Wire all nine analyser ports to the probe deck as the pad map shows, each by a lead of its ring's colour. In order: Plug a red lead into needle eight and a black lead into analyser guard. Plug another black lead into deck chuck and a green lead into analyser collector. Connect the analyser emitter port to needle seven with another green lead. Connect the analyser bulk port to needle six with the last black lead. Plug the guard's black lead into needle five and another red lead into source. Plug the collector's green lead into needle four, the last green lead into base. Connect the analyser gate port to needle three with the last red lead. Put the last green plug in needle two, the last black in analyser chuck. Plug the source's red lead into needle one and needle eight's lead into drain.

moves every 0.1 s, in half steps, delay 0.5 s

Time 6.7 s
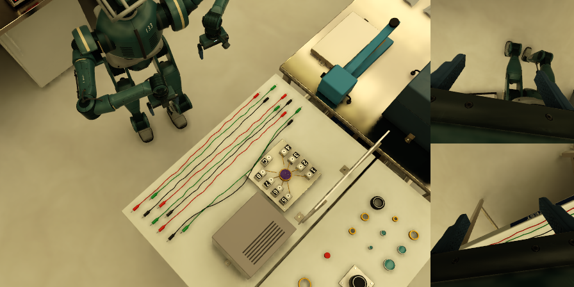C569 R438905450499600500589501546110e367864432 L494883510500600501411500454110e516831581

hold
R500496500 L500496500
R500484500e500484500 L500484500e500484500
R500466500e500466500 L500466500e500466500
R500452500e500454500 L500452500e500454500
R500446500e501450501 L500446500e497452500
R500450500e500454500 L500450500e497454500
R500456500e500458500 L500456500e500458500
R500460500e500458500 L500460500e501458499
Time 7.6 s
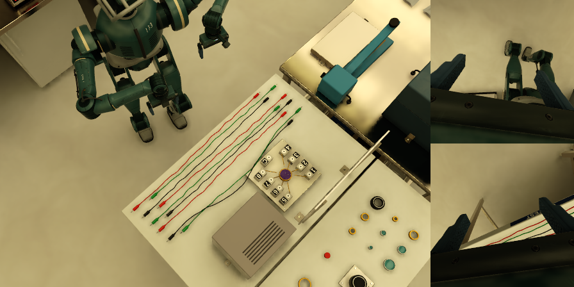C569 R438902450499600500589501546110e367863433 L494881510500600501411500454110e516830582

R500460500e500458500 L500460500e501458499
R500460500e500460500 L500462500e500458500
R500466500e499464499 L500468500e501462501
R500482500e499474499 L500480500e503474500
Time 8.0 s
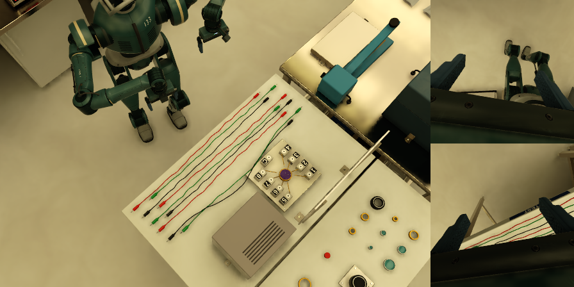C569 R438891450499600500589501546110e367853433 L494870510500600501411500454110e516820582

L500494500
hold
hold
hold
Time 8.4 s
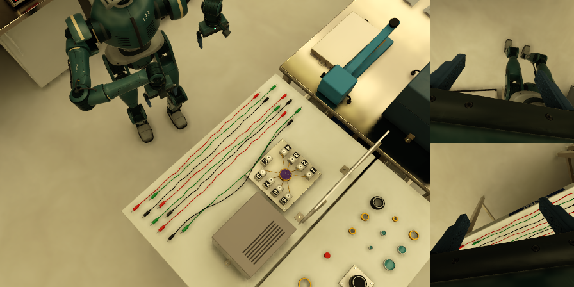C569 R438883450499600500589501546110e367844433 L494861510500600501411500454110e516811582

hold
B503500501
B511499505
B521498510
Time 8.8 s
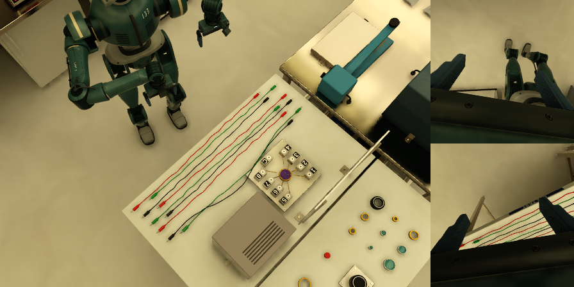C569 R438882450499600500589501546110e367841432 L494860510500600501411500454110e517808581

B532498515
B542497519
B551497522
B558496525
B562496528
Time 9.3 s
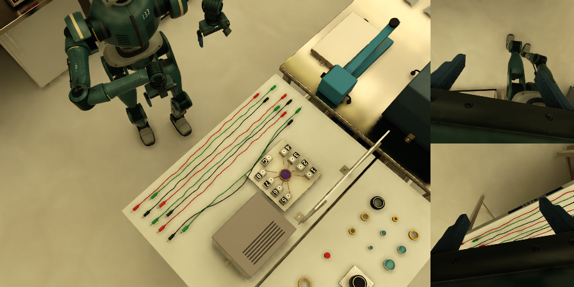C569 R440881448499600499588501547110e368841431 L495860509500600501412500453110e517808581

B566496530
B568497531
B568497531
B567496531
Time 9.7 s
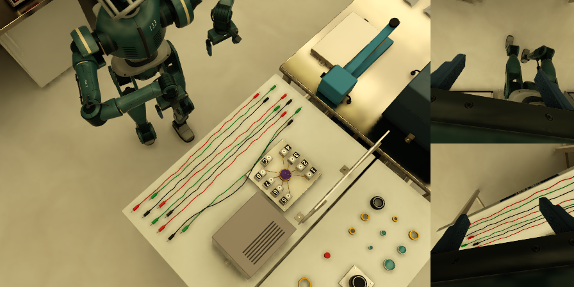C569 R454881434499600500586501552110e381841414 L505860497500600501414500448110e522808572

B563496529
B558496526
B552497523
B544497520
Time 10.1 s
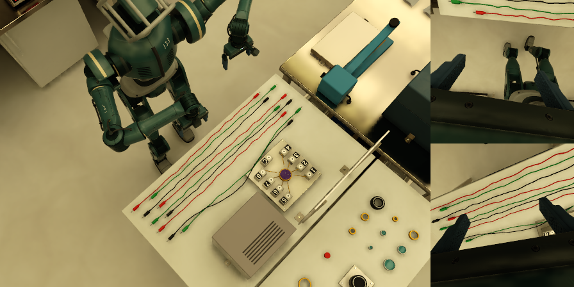C569 R476881413499600500581501559110e405841388 L521860481500600501419500441110e531808557

B534498516
B524498511
B513499506
hold
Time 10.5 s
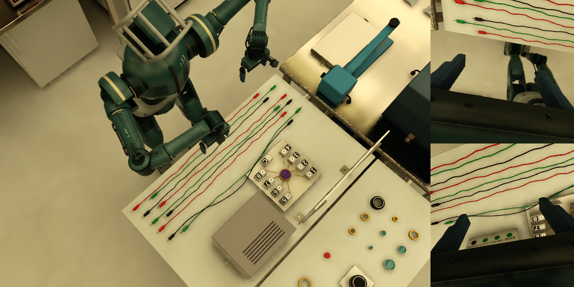C569 R497881396499600500575501566110e430841365 L537860468499600501425500434110e541808544

hold
hold
hold
hold
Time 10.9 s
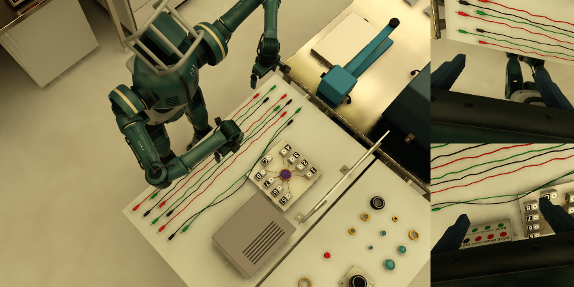C569 R510881388499600500572501569110e445841352 L546860461499600501428500431110e547808537

hold
hold
E499501
E485511
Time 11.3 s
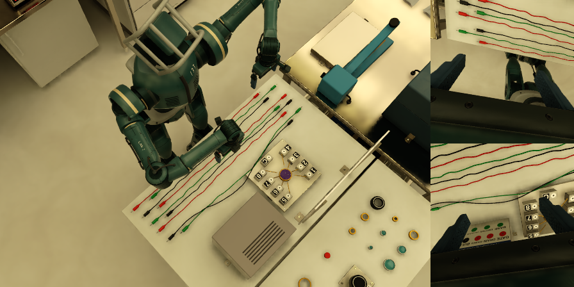C569 R509881389499600500572501569110e446841352 L546860462500600501428500431110e548808537

E462527
E442540
E441540
E460528
hold
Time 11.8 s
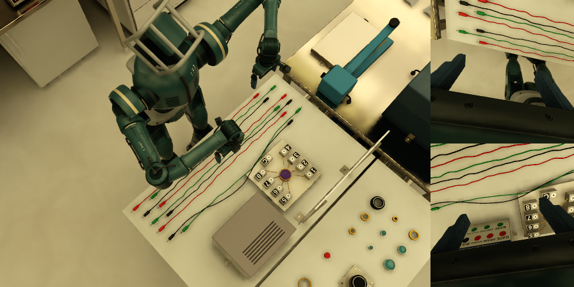C569 R510881388499600500572501569110e446841352 L546860462500600501428500431110e548808537

hold
hold
hold
hold
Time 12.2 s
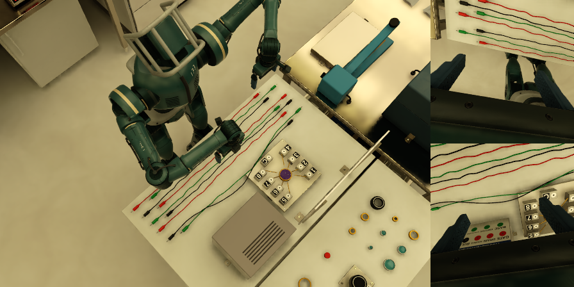C569 R510881388499600500572501569110e446841351 L546860462499600501428500431110e548808537

hold
R494506497503506497460 L494508497501492501460
R487512490505512491460 L487518493506484503460
R476522482514524483460 L477536486509470505460
R465532472519536474460 L468550481511454508460
R458542463525546468460 L468562481512440511460
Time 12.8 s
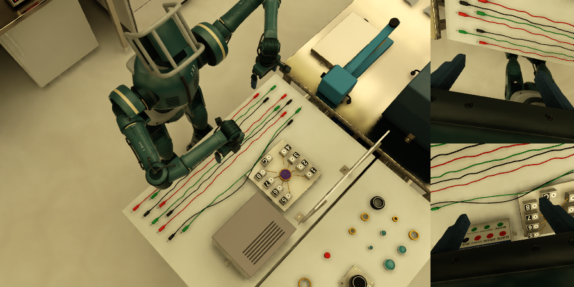C569 R510881388499600500572501569110e446841351 L546860462499600501428500431110e548808537

R454546456530552465460 L471570484510432513460
R455546451533554465463 L481572488509428514468
R455544449533554465500 L493568493505428515500
R458544443535554467500 L504564498499428516500
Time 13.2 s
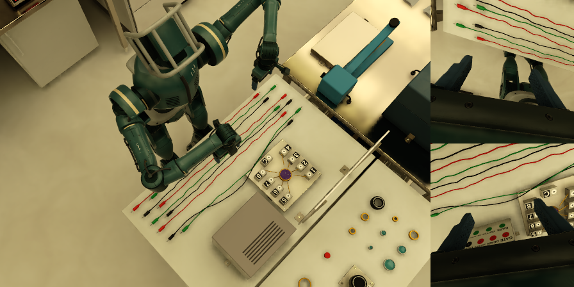C569 R507884387506600504578493562090e439844348 L543864460497600504437501423086e548805533

R461542440535554467500 L511562503496428516500
R463540437539554468500 L520562505495428517500
R463540434539554471500 L527558509492428517500
R466538429540556472500 L536554512489428517500
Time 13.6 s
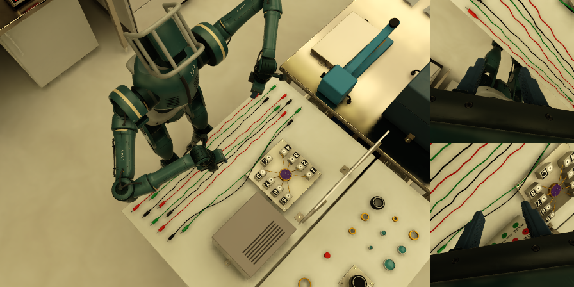C569 R498893378534592517589462525054e409856343 L537878457485599508479505402050e550801524

R469536428541556475500 L541552515486430517500e487562571
R472536423542556477500 L546550516485430516500e479552566
R471538420542556479500 L548548519485432516500e473526551
R473538419542556482500 L551544519482432516500
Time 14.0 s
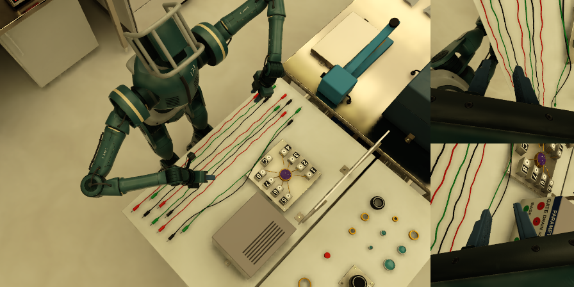C569 R489903365562576520578441478035e379860349 L539892457472596496531505405036e553808529

R474536420542556485500 L556542523480430515500
R479532421542558488500 L560540527480430515500
R480532425542558491500 L561540528480430512500
R483526437538552492500 L559536529482434510500
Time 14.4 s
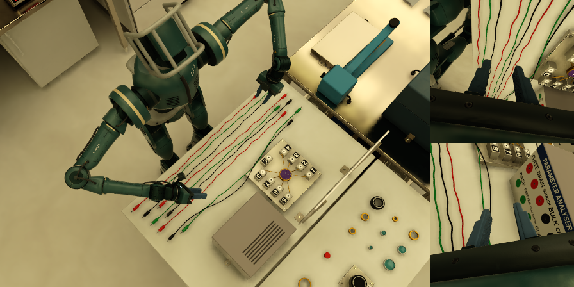C569 R481911350581557510548443433035e365858356 L548903460469590470575504434036e551821543

R486524445532546495500 L557532530483436509500
R486522448530548495500 L556530529483438506500
R483522445532554495500 L557530530482434505500
R481526454532556498500 L553526529486436503500
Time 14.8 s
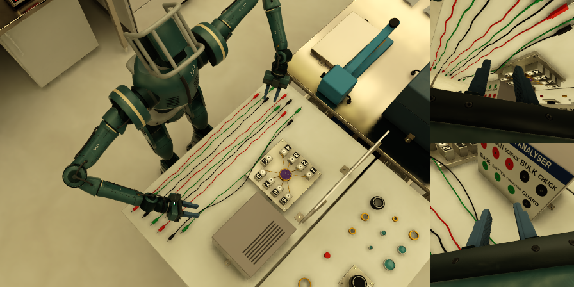C569 R476919333587548490508465407035e363859358 L559912465481581444597508478036e545823550

R481522459528556499500 L546524527489440503500
R482520464527558498500 L542524529490440502500
R481518468524562498500 L542522529490436499500
R477516475523568500500 L542522529493430499500e510534496
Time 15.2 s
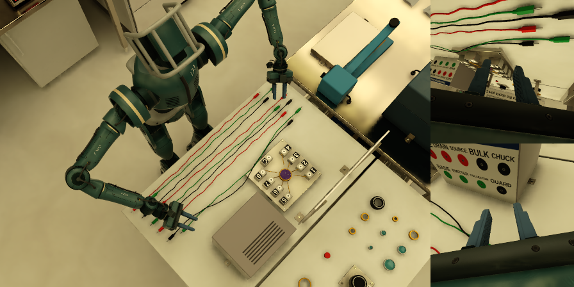C569 R473924321582548470471490405035e367857355 L572919471507572431596514525036e541828556

R473514482520570500500 L537522528494426500500
R470514488517572502500 L529522531497424500500
R467512496513572504500 L520518528501426499500
R463508504510572507500 L510518524506426500500
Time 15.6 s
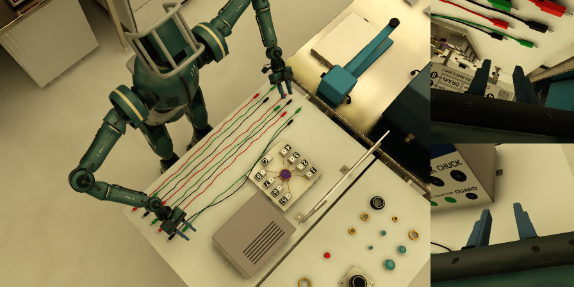C569 R469928311567555449435510425035e371856353 L582924477538566435575519563036e536838562

R461506509507572510500 L498516520511426503500
R461506515506572514500 L488512516514426505500
R459504522505572515500e573518487 L475510509516426507500
R460502528505570515500e571510490 L462508502516428510500e560536397
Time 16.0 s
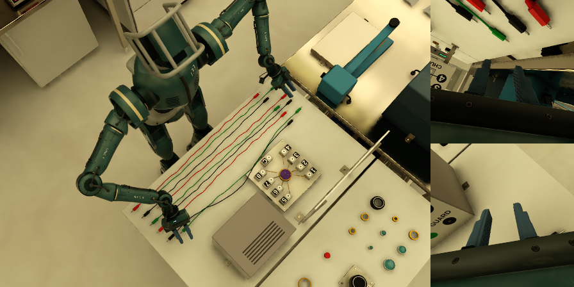C569 R464931307536564432407519469035e379858349 L590929483567563460533522592036e541844559

R462500528505562515500e559510493 L453506497514436511500e546526403
R469500526503552514500e544510498 L456502494514448511500
R478500520502536510500e530512501 L467500494510464510500
R488500513502520507500 L477500495506480506500
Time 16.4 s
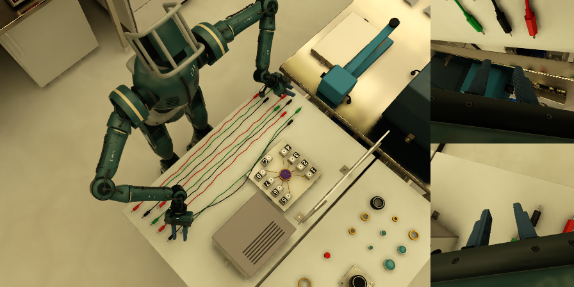C569 R456933309494569428403513521035e391863346 L590932487576565504481516597036e554853546

L489500497503490503500
R499500501500502500500
hold
hold
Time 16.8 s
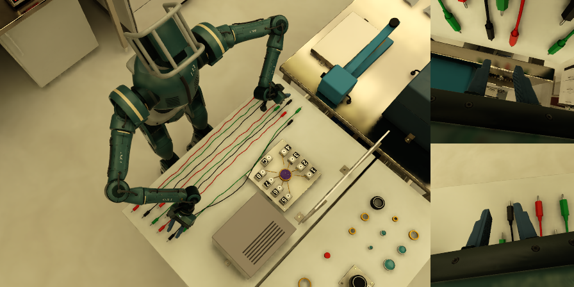C569 R448933315456568441422503562035e403865345 L581933487560567544439504579036e563859526

R498502496500500500485 L504502501499502499484
R498506493 L507504504
R496512490 L510510510
R495518487 L513518512
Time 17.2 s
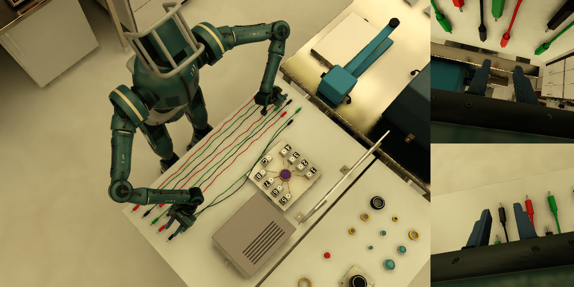C569 R446933316449567446428500569035e405867345 L578933486554567552431499573036e565860522

R494526486 L513526512
R495532487 L512532511
R497534489 L509534508500502500500
R497532492 L509534505
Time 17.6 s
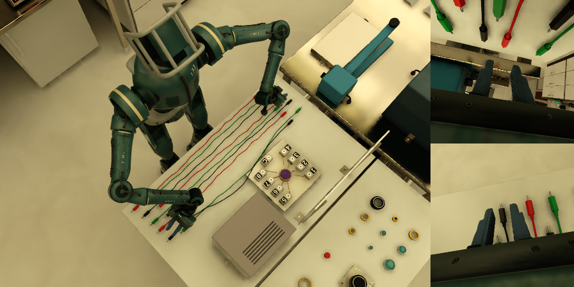C569 R446933316448567447428500569021e405867345 L579933486555567551432500573024e565860523

R498530496 L506532503
R500526497 L503528503
R501520499 L501520501
R500512500 L500512500
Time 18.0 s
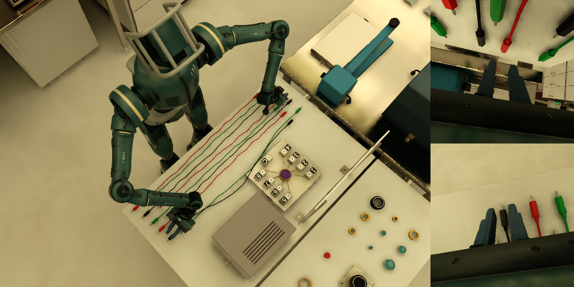C569 R445939313448567446428500569020e406869345 L581938489555567551432500573020e564861523

hold
R500502500
L500502500
hold
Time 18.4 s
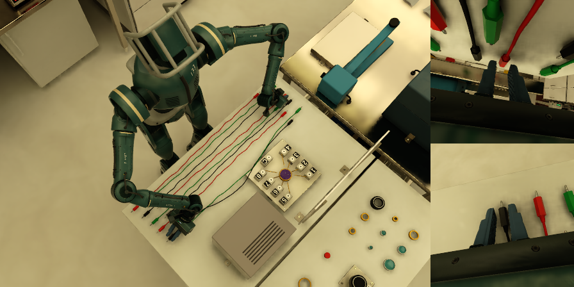C569 R445945312449567446428500569020e407872346 L583945490555567550432500574020e564864522

R500500500500500500479 L500502500499500501480
hold
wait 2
L501500499
R500492500 L498490496
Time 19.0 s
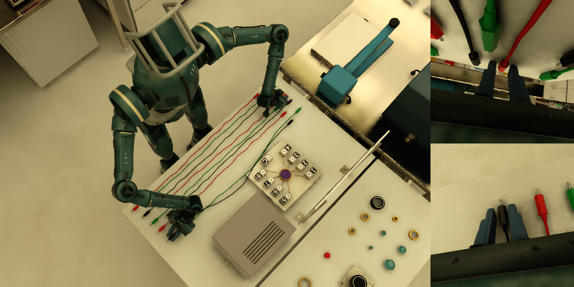C569 R444947312449567446428500569020e408872346 L583947490555566550432500574020e564865521

R501482501500498500500 L496476493
R503464503500496500500 L490452482499500501500
R504448504500492500500 L481434468494498503500
R510432507500476500500 L475424448483492509500
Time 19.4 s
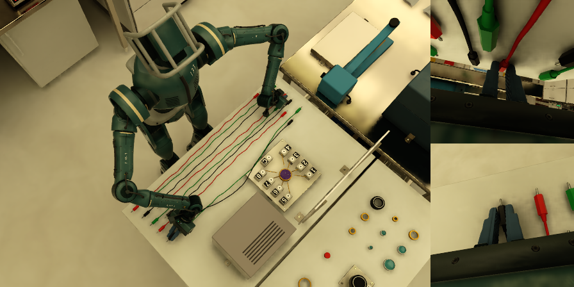C569 R444947312448567446428500569012e408872346 L583947490555567550432500574012e564865522

R516422510500460500500 L470422430471488516500
R522424515500450500500 L467428413461486523500
R524432518499448501500e458456498 L465438403454484528500e507472493
R533440521499448501500 L465448395450482529500e507476490
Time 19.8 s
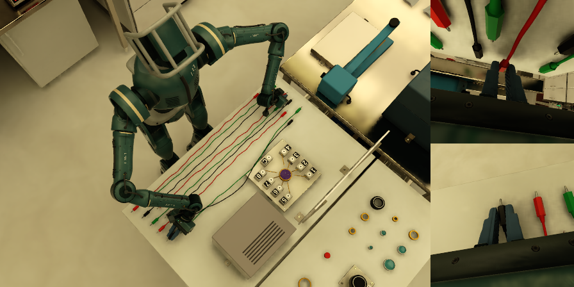C569 R445943312449567445427500568012e406870346 L582941488555568549433500574012e564863523

R541450523500448500500 L465458392447482529500e505482489
R547462526500448500500 L465468392447482529500e503496491
R551472527500448500500 L465472392447482529500e503498491
R557486527500448500500 L467480390445482531500e501504493
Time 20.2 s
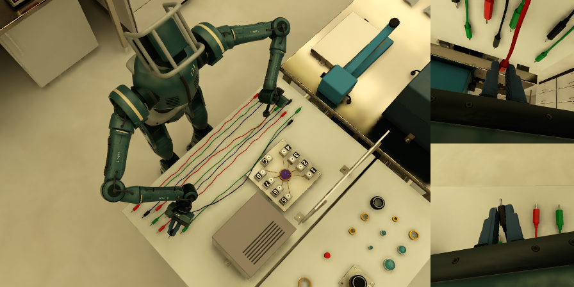C569 R448927314465567435412500547012e398862345 L576926474543582539427507568012e565857523

R560500527500448500500 L467484388445482531500
R561510523500448500500 L467490385447480529500
R563522519500446500500 L466496379447480529500
R563536513501446499500 L466504379448482528500
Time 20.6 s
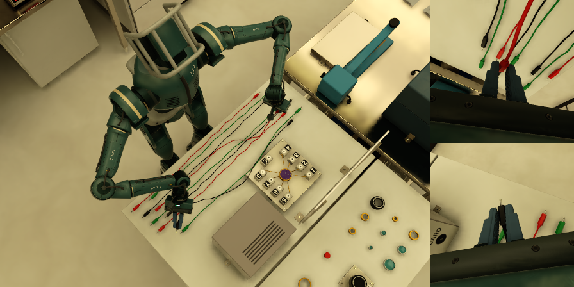C569 R457916319492567426401500510012e391856345 L568916451520597509416513553012e566854521

R564546506501448499500 L468510378451484525500
R562558499500452500500 L469520382461486521500
R559564490499458499500 L469532387471490516500e497544434
R548560485501476499500 L475544407483494509500
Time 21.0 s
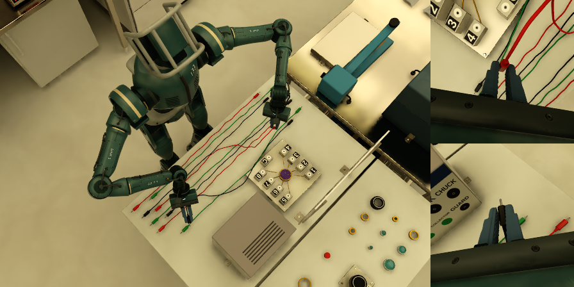C569 R469915325521567428404499472012e389855345 L561913427500596472407511535012e567856517

R534550482501492499500 L480552431
R521534487 L489548462
R511520491 L495536485
R504510496 L499520499
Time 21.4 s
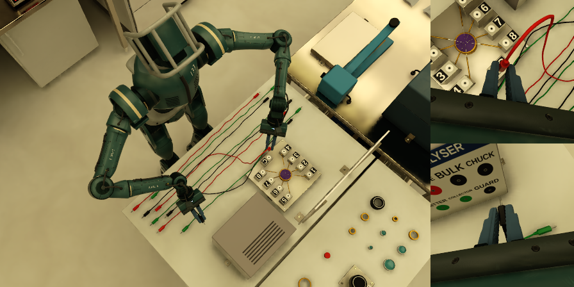C569 R483925326545567441421499438012e390857345 L554914401489580441402502521012e567865508

hold
hold
hold
R504500493 L500510500
